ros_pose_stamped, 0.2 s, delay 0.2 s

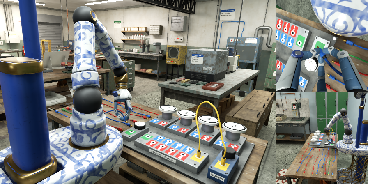R 305 34 968, -25 -38 -89, 9 91 -41, 10, tips 0 -14 143, 11 4 145, -12 4 145. Base. Camera -373 -610 1363, 74 62 -26, 64 -76 3
pose: {position: {x: 0.3045, y: 0.0343, z: 0.9677}, orientation: {x: -0.071, y: -0.970, z: 0.203, w: 0.111}}
gripper: {position: 0.0098}
thumb: {thumb_x: 0.0000, thumb_y: -0.0145, thumb_z: 0.1434}
index: {index_x: 0.0112, index_y: 0.0040, index_z: 0.1446}
middle: {middle_x: -0.0117, middle_y: 0.0040, middle_z: 0.1447}
base: {forward: 0.0000, left: 0.0000, turn_left: 0.000}

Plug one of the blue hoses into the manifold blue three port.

pose: {position: {x: 0.2769, y: -0.0290, z: 0.9823}, orientation: {x: -0.172, y: -0.968, z: 0.037, w: 0.180}}
gripper: {position: 0.0062}
thumb: {thumb_x: 0.0000, thumb_y: 0.0007, thumb_z: 0.1347}
index: {index_x: -0.0145, index_y: -0.0088, index_z: 0.1259}
middle: {middle_x: 0.0140, middle_y: -0.0078, middle_z: 0.1260}
base: {forward: -0.0001, left: 0.0000, turn_left: 0.000}
